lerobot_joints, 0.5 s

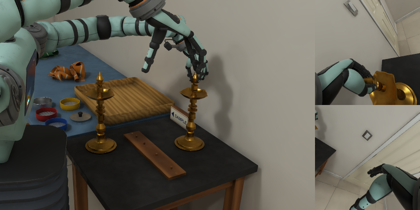R joints 18 127 21 107 141 -86 58, 417 -334 490, 0 0 -100, 100 0 0, 81, tips 13 -10 103, 18 89 104, 3 90 105. L joints 82 60 -58 83 99 -75 39, 634 208 269, -1 1 -100, -91 40 1, 13, tips 13 -24 104, 17 -48 105, 3 -50 104. Torso joints 234. Base. Camera 264 -981 701, 18 90 -40, 98 -18 5
{"right_j1.pos": 17.8, "right_j2.pos": 126.6, "right_j3.pos": 21.1, "right_j4.pos": 107.0, "right_j5.pos": 140.7, "right_j6.pos": -86.1, "right_j7.pos": 57.9, "right_grip.pos": 100, "right_thumb_x.pos": 12.6, "right_thumb_y.pos": -10.4, "right_thumb_z.pos": 103.3, "right_index_x.pos": 17.8, "right_index_y.pos": 89.0, "right_index_z.pos": 104.3, "right_middle_x.pos": 3.4, "right_middle_y.pos": 89.6, "right_middle_z.pos": 105.3, "left_j1.pos": 82.0, "left_j2.pos": 59.8, "left_j3.pos": -58.3, "left_j4.pos": 82.7, "left_j5.pos": 99.0, "left_j6.pos": -74.5, "left_j7.pos": 38.7, "left_grip.pos": 16, "left_thumb_x.pos": 13.3, "left_thumb_y.pos": -23.9, "left_thumb_z.pos": 104.0, "left_index_x.pos": 17.4, "left_index_y.pos": -48.1, "left_index_z.pos": 104.7, "left_middle_x.pos": 3.0, "left_middle_y.pos": -50.0, "left_middle_z.pos": 104.1, "t1.pos": 233.9, "forward.pos": 0.0, "left.pos": 0.0, "turn_left.pos": 0.0}

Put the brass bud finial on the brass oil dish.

{"right_j1.pos": 17.6, "right_j2.pos": 126.8, "right_j3.pos": 21.2, "right_j4.pos": 106.9, "right_j5.pos": 140.8, "right_j6.pos": -85.9, "right_j7.pos": 57.7, "right_grip.pos": 100, "right_thumb_x.pos": 12.6, "right_thumb_y.pos": -10.3, "right_thumb_z.pos": 103.3, "right_index_x.pos": 17.8, "right_index_y.pos": 89.0, "right_index_z.pos": 104.3, "right_middle_x.pos": 3.4, "right_middle_y.pos": 89.6, "right_middle_z.pos": 105.3, "left_j1.pos": 82.7, "left_j2.pos": 47.2, "left_j3.pos": -47.0, "left_j4.pos": 50.9, "left_j5.pos": 135.8, "left_j6.pos": -100.7, "left_j7.pos": -26.6, "left_grip.pos": 0, "left_thumb_x.pos": 12.3, "left_thumb_y.pos": -36.0, "left_thumb_z.pos": 100.7, "left_index_x.pos": 16.9, "left_index_y.pos": -41.1, "left_index_z.pos": 101.6, "left_middle_x.pos": 3.7, "left_middle_y.pos": -43.5, "left_middle_z.pos": 101.7, "t1.pos": 233.8, "forward.pos": 0.0, "left.pos": 0.0, "turn_left.pos": 0.0}
